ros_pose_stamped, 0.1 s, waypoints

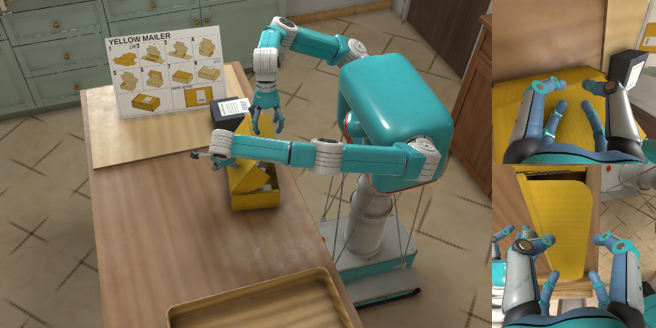R 465 37 239, 4 23 -97, -61 78 16, 75, tips 0 -44 123, 44 0 123, 0 44 123, -44 0 123. L 604 41 128, -10 -51 -85, 63 -70 34, 36, tips 0 25 123, 25 0 123, 0 -25 123, -25 0 123. Base. Camera 792 1161 1329, -15 -66 -73, -97 24 -2
right_pose: {position: {x: 0.4646, y: 0.0372, z: 0.2390}, orientation: {x: -0.316, y: 0.941, z: 0.102, w: 0.058}}
right_gripper: {position: 0.0747}
right_thumb: {thumb_x: 0.0000, thumb_y: -0.0439, thumb_z: 0.1231}
right_index: {index_x: 0.0439, index_y: 0.0000, index_z: 0.1230}
right_middle: {middle_x: 0.0000, middle_y: 0.0442, middle_z: 0.1232}
right_ring: {ring_x: -0.0436, ring_y: 0.0000, ring_z: 0.1231}
left_pose: {position: {x: 0.6040, y: 0.0407, z: 0.1282}, orientation: {x: 0.911, y: 0.310, z: -0.138, w: 0.236}}
left_gripper: {position: 0.0364}
left_thumb: {thumb_x: 0.0000, thumb_y: 0.0250, thumb_z: 0.1229}
left_index: {index_x: 0.0247, index_y: 0.0000, index_z: 0.1233}
left_middle: {middle_x: 0.0000, middle_y: -0.0248, middle_z: 0.1231}
left_ring: {ring_x: -0.0250, ring_y: 0.0000, ring_z: 0.1228}
base: {forward: 0.0000, left: 0.0000, turn_left: 0.000}

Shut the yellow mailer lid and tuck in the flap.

right_pose: {position: {x: 0.4924, y: 0.0251, z: 0.2340}, orientation: {x: -0.318, y: 0.939, z: 0.132, w: -0.002}}
right_gripper: {position: 0.0746}
right_thumb: {thumb_x: 0.0000, thumb_y: -0.0441, thumb_z: 0.1231}
right_index: {index_x: 0.0442, index_y: 0.0000, index_z: 0.1230}
right_middle: {middle_x: 0.0000, middle_y: 0.0446, middle_z: 0.1232}
right_ring: {ring_x: -0.0439, ring_y: 0.0000, ring_z: 0.1231}
left_pose: {position: {x: 0.6033, y: 0.0410, z: 0.1288}, orientation: {x: 0.911, y: 0.306, z: -0.136, w: 0.240}}
left_gripper: {position: 0.0369}
left_thumb: {thumb_x: 0.0000, thumb_y: 0.0265, thumb_z: 0.1228}
left_index: {index_x: 0.0249, index_y: 0.0000, index_z: 0.1228}
left_middle: {middle_x: 0.0000, middle_y: -0.0254, middle_z: 0.1235}
left_ring: {ring_x: -0.0241, ring_y: 0.0000, ring_z: 0.1229}
base: {forward: 0.0000, left: 0.0001, turn_left: -0.001}
